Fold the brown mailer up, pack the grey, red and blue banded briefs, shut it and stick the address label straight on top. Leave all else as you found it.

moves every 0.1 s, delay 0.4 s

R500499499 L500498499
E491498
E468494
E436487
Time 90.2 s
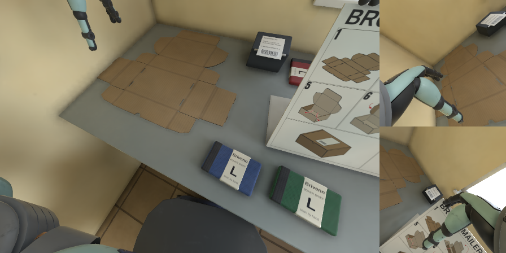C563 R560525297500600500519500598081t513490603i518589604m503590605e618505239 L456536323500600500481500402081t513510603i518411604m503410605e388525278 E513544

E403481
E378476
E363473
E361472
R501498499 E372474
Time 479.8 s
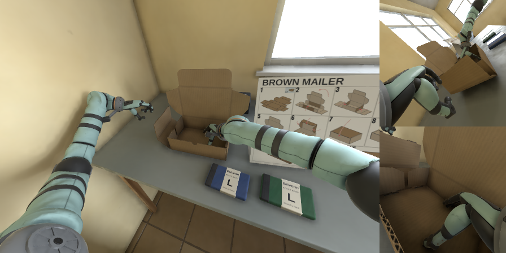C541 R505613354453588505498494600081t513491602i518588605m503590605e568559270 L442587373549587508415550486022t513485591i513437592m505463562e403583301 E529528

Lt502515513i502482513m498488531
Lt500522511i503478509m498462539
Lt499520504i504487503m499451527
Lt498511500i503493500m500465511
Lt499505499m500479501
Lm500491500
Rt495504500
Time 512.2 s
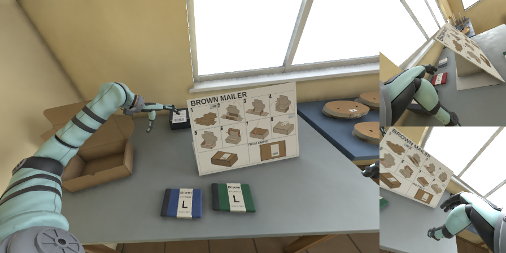C539 R582572279487597522523481596053t513507605i517572605m503572605e624526185 L466582355525596487423511438081t513531589i518390590m503390591e392571296 E529528

L480498488500496500500 B506503480
L479498487500496501500 B506503479
L479499487499496501500 B506503479
L479499486499496500500 B506503479
L478499485500496500500 B506504478
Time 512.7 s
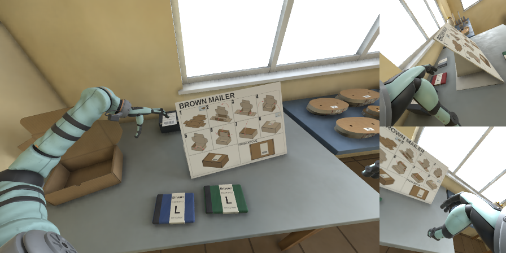C539 R582572279487597522523481596053t513507605i517572605m503572605e625526185 L456582349525596488427511433081t513531589i518390590m503390591e385571287 E529528

L478498484500496500500 B506504477
L478498484499496501500 B506504477
L478498483499495501500 B506504476
L478499483500495500500 B507503476
L478499482500496500500 B507503476
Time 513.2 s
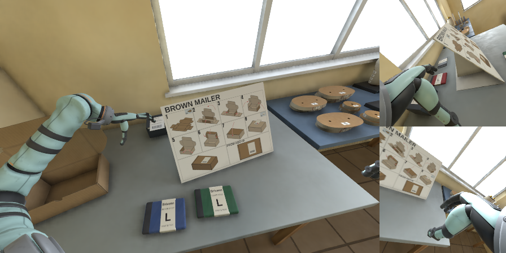C539 R582572279487597522523481596053t513507605i517572605m503572605e624526185 L442582341526596491433511426081t513531589i518390590m503390591e379576274 E529528

L479498482499496500500 B507504476
L478499481499495500500 B507504475
L478499481500495500500 B507504475
L479499480500495500500e499507478 B507504476
L479499479499496501500e499506478 B506504476
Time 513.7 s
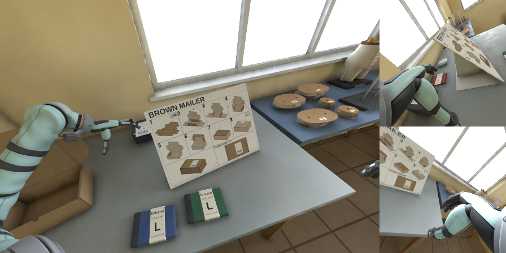C539 R582572279487597522523482596053t513507605i517572605m503572605e625526186 L431582333527596493440511421081t513531589i518390590m503390591e375579262 E529528

L479499479499496501500 B506504475
L480498479499495500500 B507504475
L481498479499495500500 B507504476
L481499479500496500500 B507504476
L481499479500496500500 B507504476
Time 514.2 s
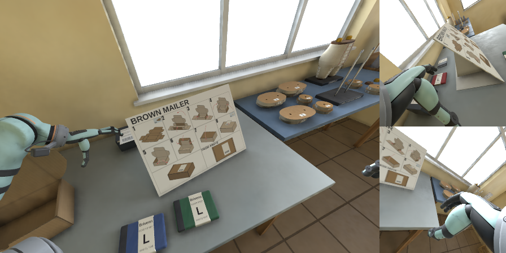C539 R582572279487597522523481596053t513507605i517572605m503572605e624526185 L418582321527596496448511415081t513531589i518390590m503390591e375583246 E529528

L482499479499495500500e504504477 B506503477
L483499479500495500500 B506503477
L484498478500496500500 B506504477
L485499479499496500500 B506504478
L485499479499496500500 B506503478
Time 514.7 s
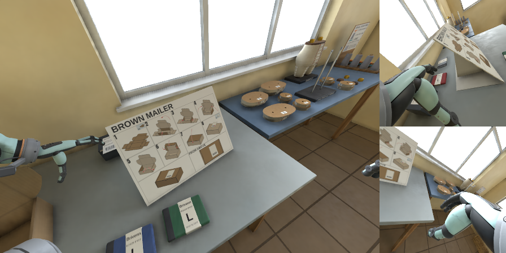C539 R583572279487597522523482596053t513507605i517572605m503572605e625526185 L408582310528596498457510411081t513531589i518390590m503390591e376585232 E529528

L485499480500496500500 B506503479
L487498480500496500500e507502481 B506504480
L487498480500496500500e508503482 B506504480
L487499481500496500500 B505503480
L488499481499497500500 B505503481
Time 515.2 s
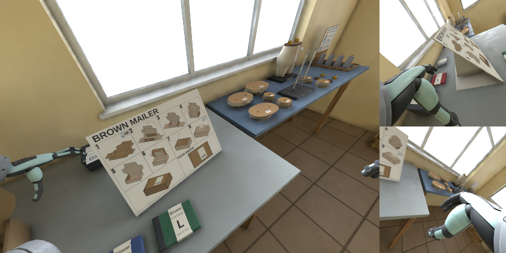C539 R583572279487597522523482596053t513507605i517572605m503572605e625526186 L401583300528596500463511408081t513531589i518390590m503390591e379585220 E529528

L489498480499497500500 B505503483
L490499482500497500500 B505502483
L491499484500497500500 B505502484
L492499484500497500500e508501488 B504503485
L492499485500497500500e508501488 B504503486
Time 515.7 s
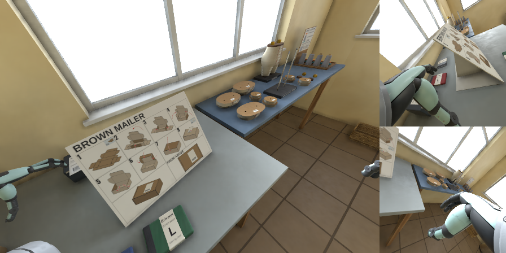C539 R583572279487597522523481595053t513507605i517572605m503572605e625526186 L394582289528596502470511405081t513531589i518390590m503390591e384586209 E529528

L491499485500497500500e507498489 B504502486
L493498486499498500500e506499490 B503502487
L494498487499498500500 B503502489
L494499489500498500500 B503501490
L495499490500498500500 B503501490
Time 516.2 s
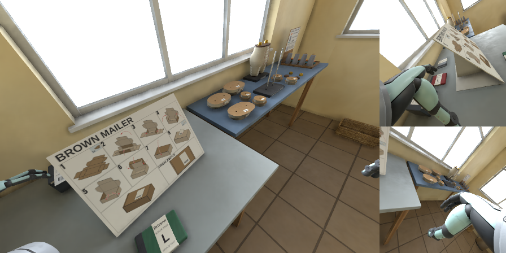C539 R583572279487597522523481596053t513507605i517572605m503572605e625526186 L389582281528596504476511403081t513531589i518390590m503390591e389585201 E529528

L496498490 B502502491
L496499491500499500500 B502501493
L496499493500499500500 B502501494
L497498494500499500500 B501501495
L498499495500499500500 B501501496
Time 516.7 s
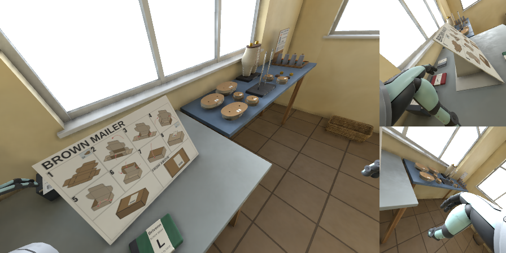C539 R583572279487597522523481596053t513507605i517572605m503572605e625526186 L386582275527596505480510403081t513531589i518390590m503390591e392585197 E529528

L499499496 B501500497
L499499498
hold
hold
hold
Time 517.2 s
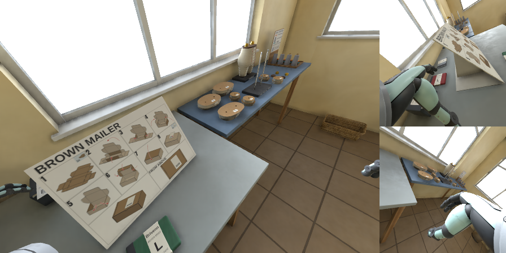C539 R583572279487597522523481596053t513507605i517572605m503572605e625526186 L385582272527596505482510402081t513531589i518390590m503390591e394584195 E529528

E503501
E520506
E549515
E583526
E612535
E629540
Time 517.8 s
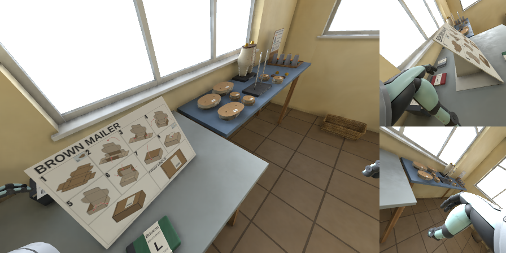C539 R584572277488597522525481595053t513507605i517572605m503572605e624526183 L386582274527596505480510403081t513531589i518390590m503390591e394584197 E530528

E633541
E621538
E597530
E561519
hold
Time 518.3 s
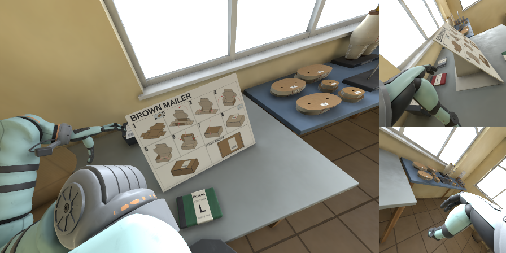C543 R599570233500597525568481571053t513507605i517572605m503572605e589525131 L424581326526596491435510425081t513531589i518390590m503390591e394582255 E559537

hold
hold
hold
hold
hold
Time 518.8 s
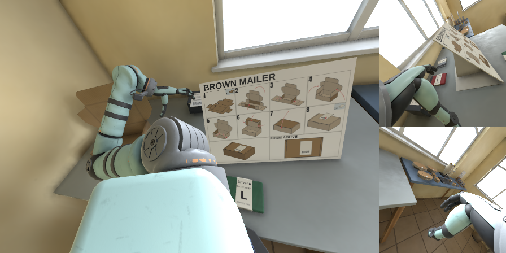C545 R594570194510597523591481537053t513507605i517572605m503572605e542524106 L473580351520596481410510458081t513531589i518390590m503390591e416582299 E583544

hold
Le496491497
Le491480492
Le488474488
Le490476489
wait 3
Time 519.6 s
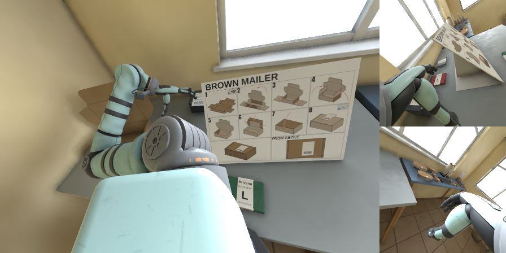C545 R594570194511597523591481536053t513507605i517572605m503572605e541524106 L474580351520596480409510459081t513531589i518390590m503390591e414578297 E583544

L511512510499495502500e508517514
L524524520497490503500e513525526
L531522527495490502500e514517531
L533515529493492500500e515508537
L535506529490494496500e518504541
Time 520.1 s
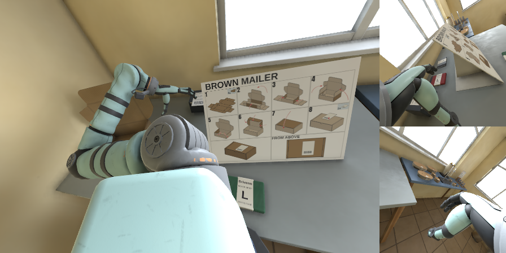C545 R593569194511597523591481536053t513507605i517572605m503572605e541524106 L474580351520596481410510459081t513531589i518390590m503390591e411571295 E583544

L535497530489496493500
L535493531488498491500
L535492531487498491500
L535492531487498491500
L533493528489498491500e530503532
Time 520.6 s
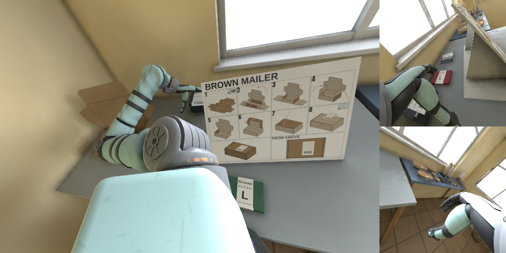C545 R594570194511597523591481536053t513507605i517572605m503572605e541524106 L490590365523593471416503445081t513531589i518390590m504390591e419579313 E583544

L520494517494498494500
L506496505498499498500
hold
hold
hold
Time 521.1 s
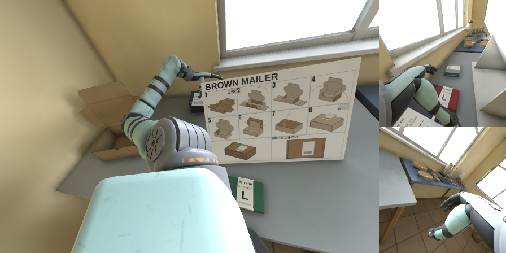C545 R593570194511597523591482536053t513507605i517572605m503572605e541524105 L511586382539577450419503442081t513531589i518390590m504390591e434577336 E583544

Le497494500
Le495491499
hold
hold
hold
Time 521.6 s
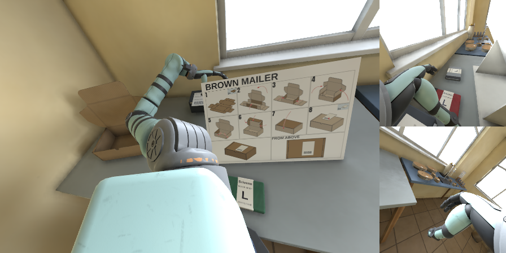C545 R593570194511597523591481536053t513507605i517572605m503572605e541524106 L511585383540577450419503441081t513531589i518390590m504390591e435577337 E583544

L500499499
hold
hold
L508503496500499500500
L522511492501497500500
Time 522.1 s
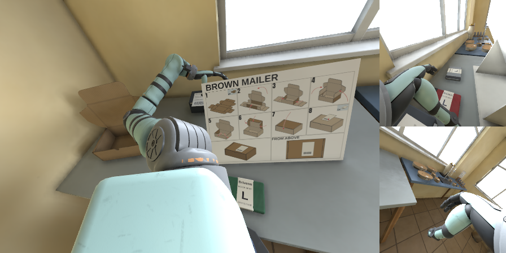C545 R594570194511597523591481536053t513507605i517572605m503572605e541524106 L512586383540577450419503441081t513531589i518390590m504390591e434576336 E583544

L531516490501496500500
L534518489501496500500
L534518488501496500500
L533518488501496500500
L533517489501496500500
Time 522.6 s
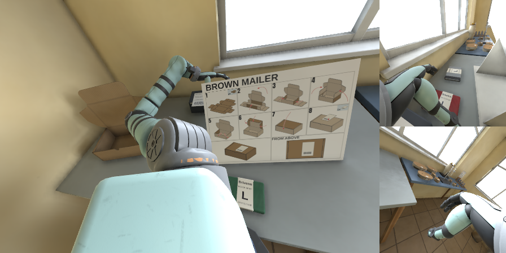C545 R594570194511597523591481536053t513507605i517572605m503572605e541524106 L517589382540577451420503440081t513531589i518390590m504390591e435578337 E583544

L533517489501496500500
L534517490501496500500
L535517492501495500500
L535513497500493501500e523510510
L536508504500490501500e527507512
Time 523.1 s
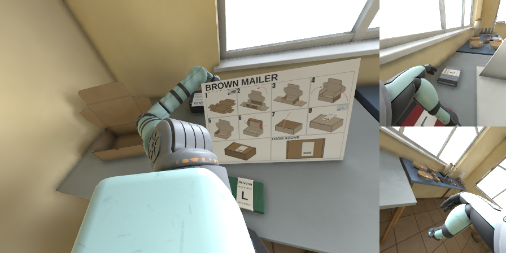C545 R594570194511597523591481536053t513507605i517572605m503572605e541524106 L536600377543578455425503434081t513531589i518390590m504390591e442584339 E583544

L536504512501487502500e530503514
L534500518501485502500
L533498520500485502500
L533497521500485502500
L524497516501488502500
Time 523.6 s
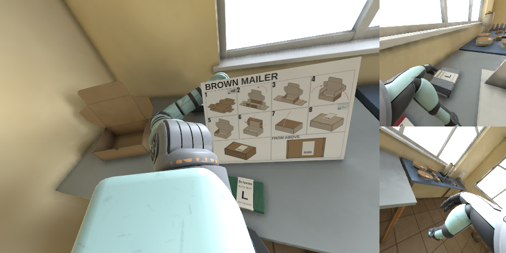C545 R593570194510597523591482536053t513507605i517572605m503572605e541524105 L555608375547579460433502426081t513531589i518390590m504390591e453588344 E583544

L509497507
hold
hold
L499500499t500500501i500501501m500500501
L500510499t500498503
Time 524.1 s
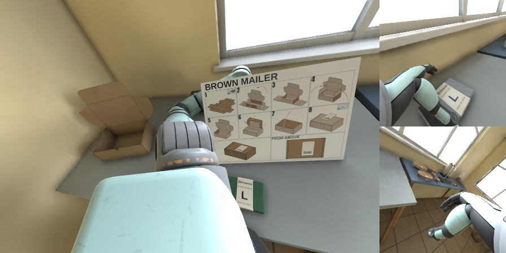C545 R593570194511597523591482536053t513507605i517572605m503572605e540524105 L573609386552581472453500412081t513531589i518390590m504390591e470587352 E583544

L500521499500500499500t500494505i500505503m500503501
L499527500t500499501i500503502m500503502
L499528499t500497503i500505504m500505504
L499516499
L499504499i500503503m500504504
